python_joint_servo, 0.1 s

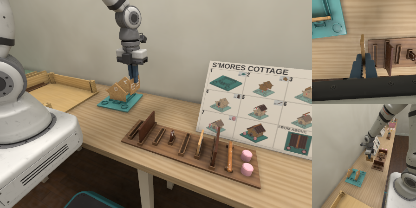R joints 27 13 129 0 37 -29, 404 -177 202, 1 0 -100, 2 -100 0, 6. Torso joints 544. Camera -109 -502 448, 78 35 -52, 40 -92 -1
arm.servo_j([0.477, 0.232, 2.251, 0.001, 0.653, -0.499])
arm.gripper.move(0.006)
torso.move(0.544)

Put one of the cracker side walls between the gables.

arm.servo_j([0.332, 0.257, 2.225, 0.007, 0.661, -0.367])
arm.gripper.move(0.007)
